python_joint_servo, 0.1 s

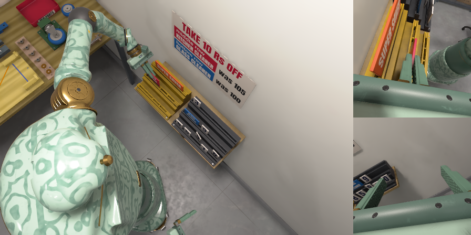R joints -30 48 -26 125 111 27 94, 326 -219 220, 90 32 -29, 28 -94 -18, 110. L joints 55 81 -120 73 -5 59 -161, 280 481 143, 39 -66 -64, -86 -51 0, 4. Torso joints 544. Base. Camera 250 -129 1373, 7 29 -95, 97 -23 0
right.servo_j([-0.521, 0.840, -0.454, 2.189, 1.932, 0.478, 1.648])
right.gripper.move(0.110)
left.servo_j([0.952, 1.406, -2.088, 1.271, -0.090, 1.037, -2.814])
left.gripper.move(0.004)
torso.move(0.544)
base.move(0.000, 0.000, 0.000)

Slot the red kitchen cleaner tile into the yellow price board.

left.servo_j([0.937, 1.392, -2.086, 1.257, -0.075, 1.040, -2.828])
left.gripper.move(0.000)
